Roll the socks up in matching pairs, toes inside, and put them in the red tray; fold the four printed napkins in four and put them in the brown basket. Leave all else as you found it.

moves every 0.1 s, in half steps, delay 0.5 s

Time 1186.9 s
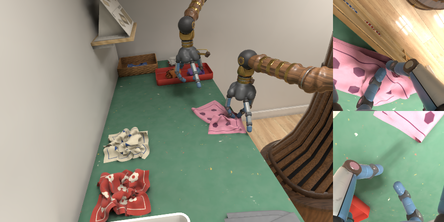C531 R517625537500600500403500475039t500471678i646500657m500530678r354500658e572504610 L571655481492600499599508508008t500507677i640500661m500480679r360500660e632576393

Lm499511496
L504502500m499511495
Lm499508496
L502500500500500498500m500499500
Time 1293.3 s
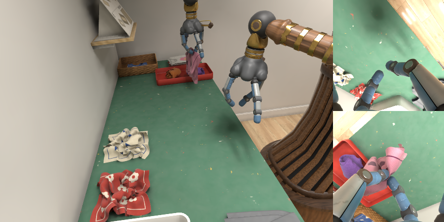C531 R527597570500600500402500480000t500488680i639500661m500508676r360500660e591482640 L558610435482598499598518508016t500505677i640500661m500471679r360500660e644559365

hold
hold
hold
hold
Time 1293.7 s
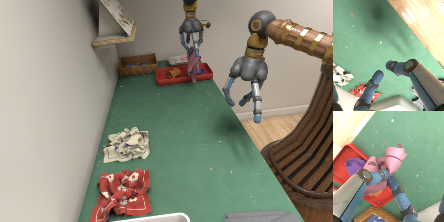C531 R526597573500600500400500492000t500488680i639500661m500508676r360500660e593482642 L558610435482598499598518508016t500505677i640500661m500471679r360500660e644558365

R502498500500502500500
hold
hold
hold
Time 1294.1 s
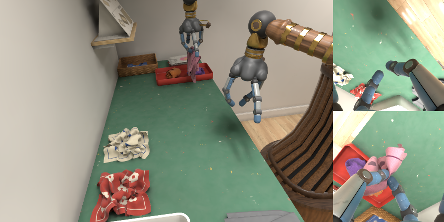C531 R526597573500600500400500491000t500488680i639500661m500508676r360500660e593482642 L558610435482598499598518508016t500505677i640500661m500471679r360500660e644558365

hold
hold
hold
hold
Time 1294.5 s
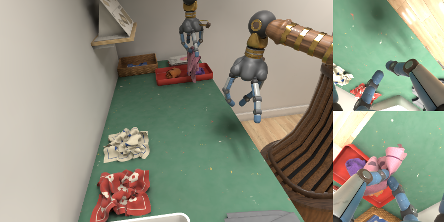C531 R526597573500600500400500492000t500488680i639500661m500508676r360500660e593482642 L558610435482598499598518508016t500505677i640500661m500471679r360500660e644558365

hold
hold
L498492474
L495486450
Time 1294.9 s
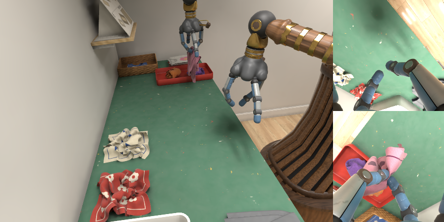C531 R526597573500600500400500492000t500488680i639500661m500508676r360500660e593482642 L558610435482598499598518508016t500505677i640500661m500471679r360500660e644558365

L492484440
L492484440
L492482440
L493484448e509478479
L496490468
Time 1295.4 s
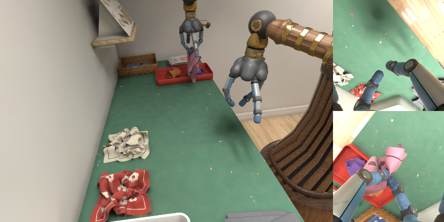C531 R526597573500600500400500492000t500488680i639500661m500508676r360500660e593482642 L557609432482598499598518508016t500505677i640500661m500471679r360500660e646557362

hold
L502498500
hold
hold
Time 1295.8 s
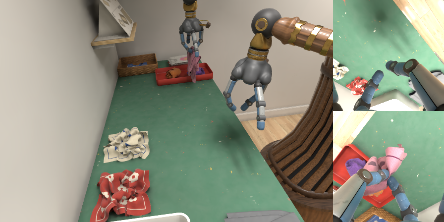C531 R526597573500600500400500492000t500488680i639500661m500508676r360500660e593482642 L555606419483598499598517508016t500505677i640500661m500471679r360500660e650553358

Ri495500504r501500500
Ri487500509r512500509
Ri484500510r515500510
Ri484500509r516500510
Ri483500508r517500509
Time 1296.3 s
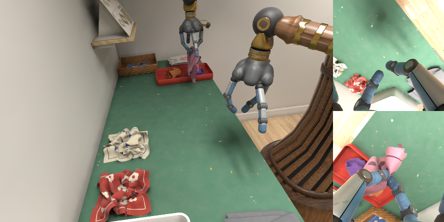C531 R526597573500600500400500492000t500488680i639500661m500508676r360500660e593482642 L554605416482598499598518508016t500505677i640500661m500471679r360500660e651552357

Ri483500507r517500508
Ri485500506r516500506
Ri488500503r511500504
Ri491500502r509500502
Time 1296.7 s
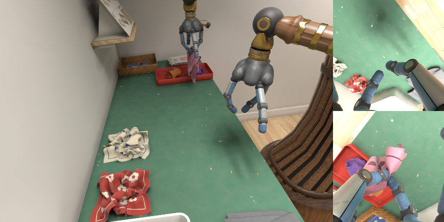C531 R526597573500600500400500492000t500488680i624500671m500508676r373500670e593482642 L554605416482598499598518508016t500505677i640500661m500471679r360500660e650552357

Ri493500501r507500501
Ri493500500r506500501
Ri494500500r506500500
Ri494500500r506500500
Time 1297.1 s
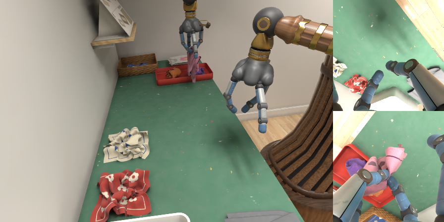C531 R526597573500600500400500492000t500488680i605500678m500508676r392500678e593482642 L554605416482598499598518508016t500505677i640500661m500471679r360500660e650552357

Rr506500500 B504495500
Rr505500500 B512486500
B521476500
B529468500
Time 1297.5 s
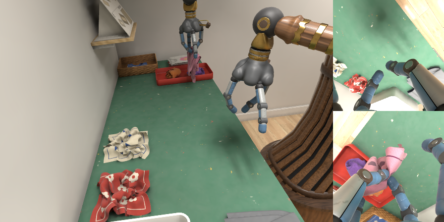C531 R526597573500600500400500492000t500488680i596500679m500508676r400500679e593482642 L554605416482598499598518508016t500505677i640500661m500471679r360500660e650552357

B534461499
B538456499
B540453500
B541453500
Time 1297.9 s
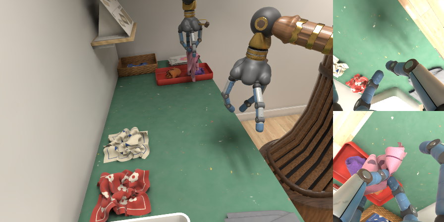C531 R522596577500600500400500492000t500488680i593500679m500508676r407500679e587482647 L550605420482598499598518508016t500505677i640500661m500471679r360500660e645552362

B539456500
B535460500
B530465500
B524473499
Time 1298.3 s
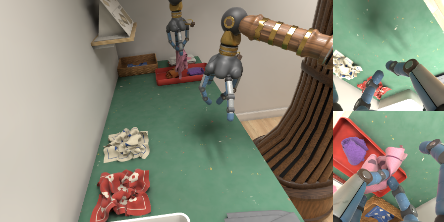C531 R503597597500600500400500492000t500488680i593500679m500508676r407500679e570482665 L531605440483598499598517508016t500505677i640500661m500471679r360500660e627552380

B516482499
B507492500
hold
R506494494502500502500
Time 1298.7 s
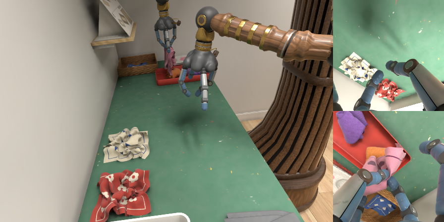C531 R486598614500600499400500492000t500488680i593500679m500508676r407500679e553482682 L514605457483598499598517508016t500505677i640500661m500471679r360500660e611552397

hold
hold
R498504504
R500502504
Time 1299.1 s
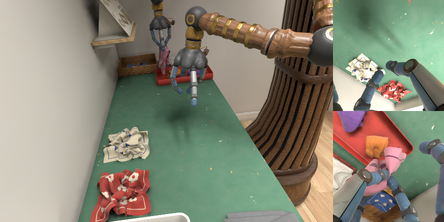C531 R482597618500600499400500493000t500488680i593500679m500508676r407500679e549482686 L510605461483598499598517508016t500505677i640500661m500471679r360500660e607552401

hold
hold
hold
hold
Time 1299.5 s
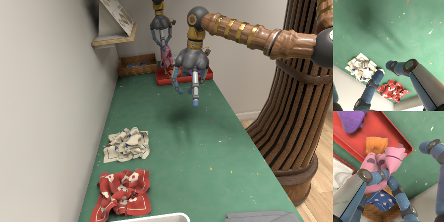C531 R482597618500600500400500493000t500488680i593500679m500508676r407500679e549482686 L510605461483598499598517508016t500505677i640500661m500471679r360500660e606552401

hold
hold
hold
hold
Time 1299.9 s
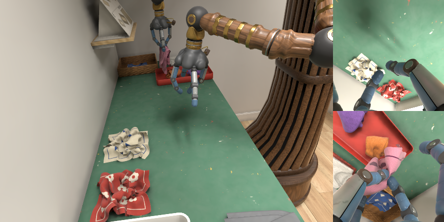C531 R483597618500600500400500493000t500488680i593500679m500508676r407500679e549482686 L510605461482598499598518508016t500505677i640500661m500471679r360500660e606552401

Re498508498 Le490506501
R502496500e500510498 L502496500e488512499
Re500512498 Le488514497
Re500512498 Le488512497
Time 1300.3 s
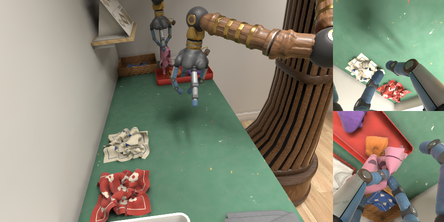C531 R482597618500600500400500493000t500488680i593500679m500508676r407500679e549482686 L510605461483598499598518508016t500505677i640500661m500471679r360500660e606552401

Re500516498 Le486516497
Re502518498 Le484518497
Re502518498 Le484522495
Re502518498 Le482522495
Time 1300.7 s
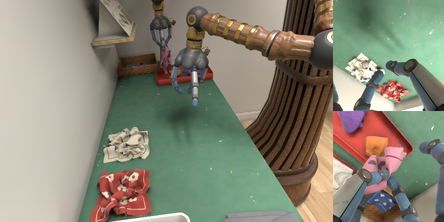C531 R482597618500600500400500493000t500488680i593500679m500508676r407500679e549483686 L510605461482598499598518508016t500505677i640500661m500471679r360500660e605555401

Re502522498 Le482522495
Re502522498 Le482522495
Re502522498 Le482522497
Re502522498 Le482520497
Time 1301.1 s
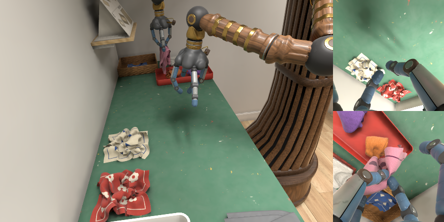C531 R482597618499600500400500493000t500488680i593500679m500508676r407500679e551486687 L510604461482598499598518508016t500505677i640500661m500471679r360500660e603559400

Re502520498 Le482520497
Re502522496 Le482520497
Re502522496 Le482520497
Re502522496 Le482520497
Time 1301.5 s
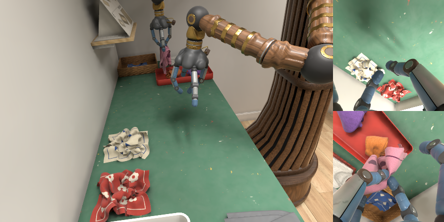C531 R483597618500600500400500493000t500488680i593500679m500508676r407500679e552490687 L510604461482598499598518508016t500505677i640500661m500471679r360500660e600564398

Re502522496 Le482518497
Re502522496 Le482518497
Re502520496 Le484516497
R502500502e500516496 L502500500e486512499
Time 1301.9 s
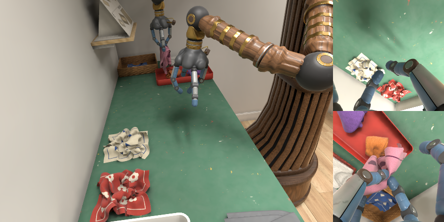C531 R482597618500600500400500493000t500488680i593500679m500508676r407500679e554494688 L510604461482598499598518508016t500505677i640500661m500471679r360500660e598568397

Re498514496 Le488508501
hold
Re496510496 Le492506501
hold
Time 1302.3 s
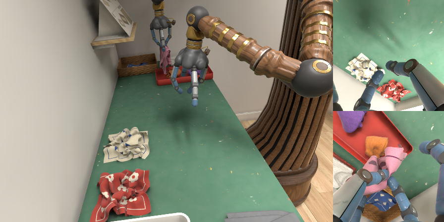C531 R482597618500600500400500493000t500488680i593500679m500508676r407500679e555497688 L510604461482598499598518508016t500505677i640500661m500471679r360500660e595572396

hold
hold
hold
hold
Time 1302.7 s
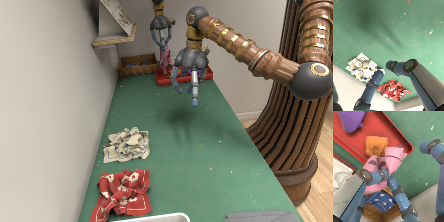C531 R482597618500600500400500493000t500488680i593500679m500508676r407500679e556499688 L510604461482598499598518508016t500505677i640500661m500471679r360500660e594574396

hold
hold
hold
R507500520
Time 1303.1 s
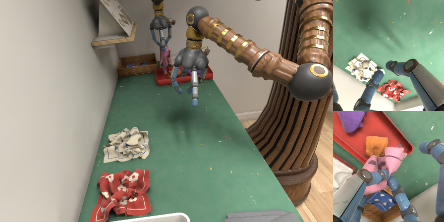C531 R482597618500600500400500493000t500488680i593500679m500508676r407500679e556499688 L510605461482598499598518508016t500505677i640500661m500471679r360500660e593574396

R511500537
R513498545
R513498545e521500519
R513500545e521500519
R511500543e521502519 L502500500
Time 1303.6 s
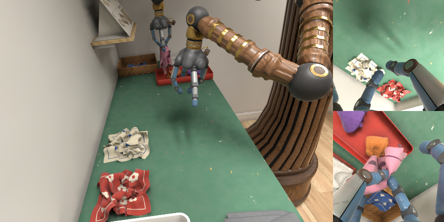C531 R482597618500600500400500492000t500488680i593500679m500508676r407500679e557499689 L510605461482598499598518508016t500505677i640500661m500471679r360500660e593574396

R511500543e519506517
R511500543e521504517
R513498545e521504517
R511498545e519504515
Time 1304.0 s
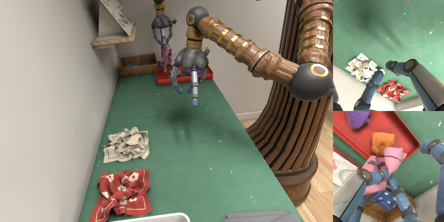C531 R485597628500600500400500493000t500488680i593500679m500508676r407500679e563499694 L510605461482598499598518508016t500505677i640500661m500471679r360500660e594574396

R505498548e517504513
R499498548e515504511
R495498548
R495500548
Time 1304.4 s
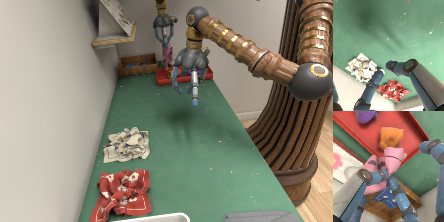C531 R487598638500600500400500492000t500488680i593500679m500508676r407500679e569499698 L510605461482598499598518508016t500505677i640500661m500471679r360500660e593574396

R495500548
R495498548
R495498548e506506506
R497498548e506502504
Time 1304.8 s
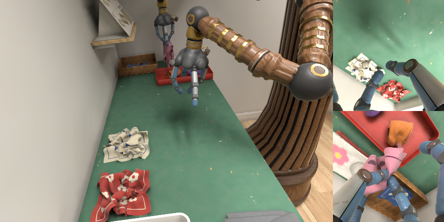C531 R487597649500600500400500492000t500488680i593500679m500508676r407500679e574500702 L510605461482598499598518508016t500505677i640500661m500471679r360500660e594574396

R495498548e506506506
R495498546e504510506
R497502546502500502500e506508506
R499508546500500504500e513512509
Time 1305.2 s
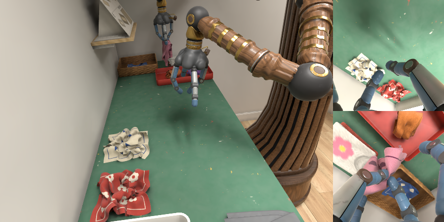C531 R486598660500600500400500492000t500488680i593500679m500508676r407500679e578501704 L510605461482598499598518508016t500505677i640500661m500471679r360500660e594574396

R499508544500500506500
R499508542500500506500
R499510544500500506500
R499510544
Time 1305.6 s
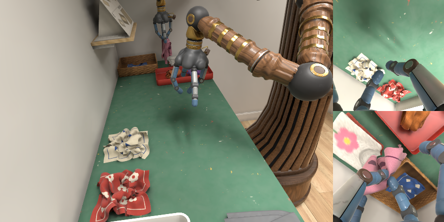C531 R485598670500600500400500492000t500488680i593500679m500508676r407500679e581502706 L510605461482598499598518508016t500505677i640500661m500471679r360500660e593574396

R499508542500500504500e511512507
R497510540500500506500e508508505
R491524523501500508500
R486536503501500508500
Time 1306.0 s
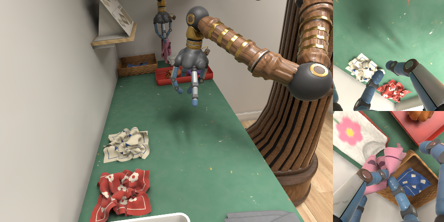C531 R484600680496600500400496492000t500488680i593500679m500508676r407500679e585506709 L510605461482598499598518508016t500505677i640500661m500471679r360500660e593574396

R482542497501500510500
R478540495501500510500
R472530496499500508500
R466516494498500506500e473518490
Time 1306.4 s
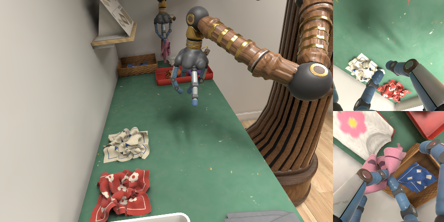C531 R483603690493600500401493492000t500488680i593500679m500508676r407500679e588509711 L510605461482598499598518508016t500505677i640500661m500471679r360500660e593574396

R464510494500500506500
R462508495
R464510494500502504500
R464512494500500504500
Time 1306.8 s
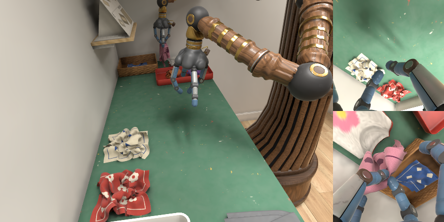C531 R477613689487599499401487492000t500488680i593500679m500508676r407500679e585516711 L510605461482598499598518508016t500505677i640500661m500471679r360500660e593574396

R464512496500500506500e467520484
R462510495e469516482
R464510494500500504500e465518480
R464512494500500506500e469520482
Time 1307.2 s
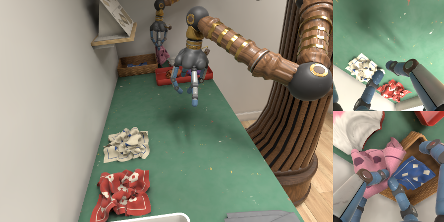C531 R469616689484599499402484492000t500488680i593500679m500508676r407500679e579520709 L510605461482598499598518508016t500505677i640500661m500471679r360500660e593574396

R464512496e473520482
R466512496500500506500e473520482
R468512496500500506500
R468512494500500506500
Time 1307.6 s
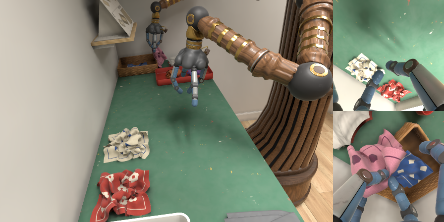C531 R460619688481598498402481492000t500488680i593500679m500508676r407500679e572523705 L510605461482598499598518508016t500505677i640500661m500471679r360500660e593574396

R468512494500500506500
R468514496500500506500
R468514496500500506500
R468512496500500506500e468518476
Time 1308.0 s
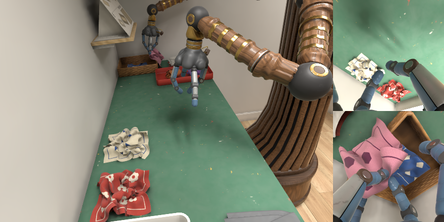C531 R451622688478597498403478493000t500488680i593500679m500508676r407500679e567527702 L510605461482598499598518508016t500505677i640500661m500471679r360500660e593575396

R466512494500500506500e470516474
R470512496500500506500
R484506497
R496498498
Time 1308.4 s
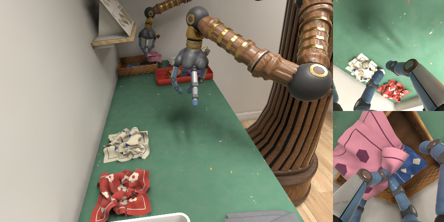C531 R443626687474597498404474492000t500488680i593500679m500508676r407500679e562532698 L510605461482598499598518508016t500505677i640500661m500471679r360500660e593574396

hold
hold
hold
hold
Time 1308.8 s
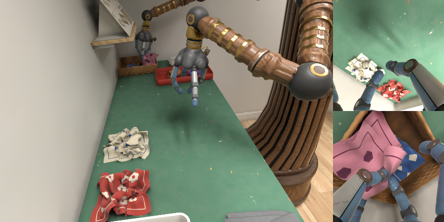C531 R436629686471596497405471492000t500488680i593500679m500508676r407500679e558535695 L510605461482598499598518508016t500505677i640500661m500471679r360500660e594574396

hold
R502496498
hold
hold
